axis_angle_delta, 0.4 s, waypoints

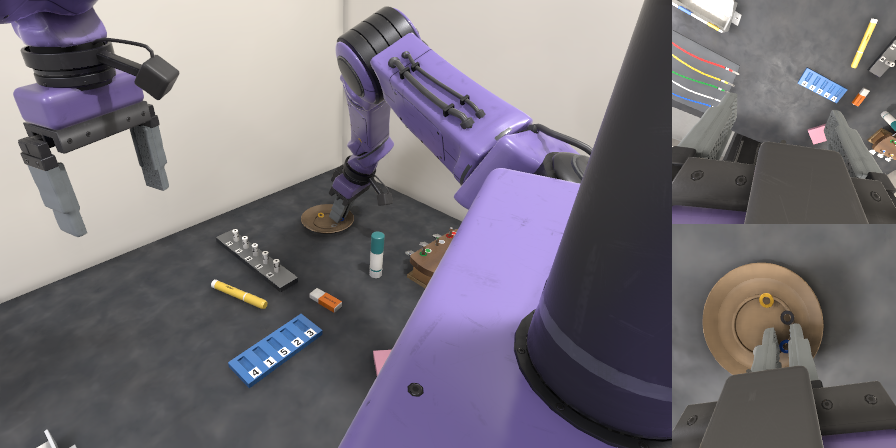R 497 -616 21, 37 -5 -93, -13 -99 0, 14. L 482 -92 333, 0 0 -100, 0 -100 0, 94. Base. Camera 90 146 560, 40 -73 -55, -88 -48 0

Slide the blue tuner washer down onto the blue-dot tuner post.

right position: -1.6 0.6 4.2; gripper: 1.2
